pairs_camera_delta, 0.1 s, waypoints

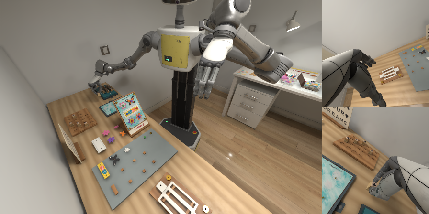R -539 -123 1146, 4 78 63, -76 43 -49, 4, tips 16 36 134, 17 64 135, 7 49 68, -11 47 60. L 151 -77 464, 4 78 63, 52 -55 65, 104, tips 9 10 133, 25 -112 135, 7 -113 135, -11 -113 131. Base. Camera 712, -4 -78 -63

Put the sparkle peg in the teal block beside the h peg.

R: position x=+0 y=-50 z=+62 rotation rx=+0.3 ry=-0.3 rz=-0.4 grip=-4 thumb thumb_x=+1 thumb_y=+11 thumb_z=-3 index index_x=+2 index_y=-10 index_z=-3 middle middle_x=+0 middle_y=+0 middle_z=+0 ring ring_x=+0 ring_y=+0 ring_z=+0 | L: position x=+1 y=+1 z=+0 rotation rx=-0.1 ry=+0.0 rz=+0.0
